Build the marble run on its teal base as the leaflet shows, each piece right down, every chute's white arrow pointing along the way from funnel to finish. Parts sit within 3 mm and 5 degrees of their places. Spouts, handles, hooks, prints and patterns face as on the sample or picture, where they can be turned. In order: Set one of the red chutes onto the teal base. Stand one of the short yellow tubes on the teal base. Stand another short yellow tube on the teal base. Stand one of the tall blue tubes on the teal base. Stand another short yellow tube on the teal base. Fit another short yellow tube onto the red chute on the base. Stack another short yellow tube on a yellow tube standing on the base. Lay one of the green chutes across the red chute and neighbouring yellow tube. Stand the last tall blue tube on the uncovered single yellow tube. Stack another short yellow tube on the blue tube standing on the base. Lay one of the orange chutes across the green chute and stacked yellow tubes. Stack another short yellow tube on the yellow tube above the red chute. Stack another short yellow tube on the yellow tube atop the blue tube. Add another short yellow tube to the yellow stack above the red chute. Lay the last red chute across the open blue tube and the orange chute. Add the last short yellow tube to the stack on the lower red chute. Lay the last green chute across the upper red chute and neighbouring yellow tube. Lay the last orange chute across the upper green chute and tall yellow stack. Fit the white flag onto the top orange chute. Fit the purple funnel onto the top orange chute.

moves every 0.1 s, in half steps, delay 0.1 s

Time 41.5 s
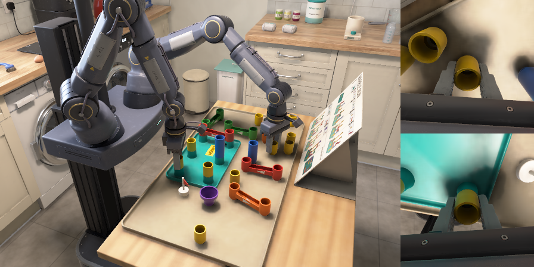C533 R478677474500600500489500401033e449545475 L565684502500600499421500439033e514581544

hold
hold
hold
R498496501 L498494501
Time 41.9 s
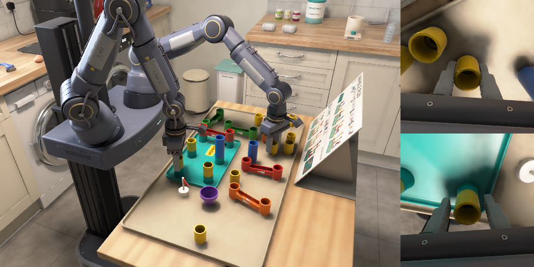C533 R478677474500600500489500401049e450545475 L565683502500600499421500439033e514581544

R498476501 L494474502
R499448498 L485452505
R501418487 L453438512
R504404470 L418436522
